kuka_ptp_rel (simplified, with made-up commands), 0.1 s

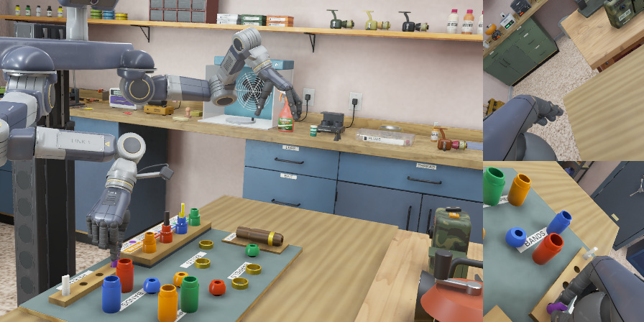R joints 54 76 -99 102 42 -103 119, 467 -323 52, 0 0 -100, 32 -95 0, 0, tips 15 37 124, 17 53 126, 7 43 71, -10 40 63, -21 39 57. L joints 48 92 -55 88 63 -98 40, 560 275 316, -1 0 -100, -99 -17 1, 96, tips 15 12 123, 21 -106 124, 4 -106 125, -13 -107 122, -28 -104 102. Torso joints 536. Base. Camera 1200 -1142 511, -46 86 -22, 88 48 6

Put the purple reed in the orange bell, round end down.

R: PTP_REL {A1 0.02, A2 0.09, A3 0.11, A4 0.06, A5 0.09, A6 -0.08, A7 -0.05}
R: GRIP(0.5)
R: SET_middle({middle_x 0.3, middle_y 0.0, middle_z -1.2})
R: SET_little({little_x 0.0, little_y 0.5, little_z -1.1})
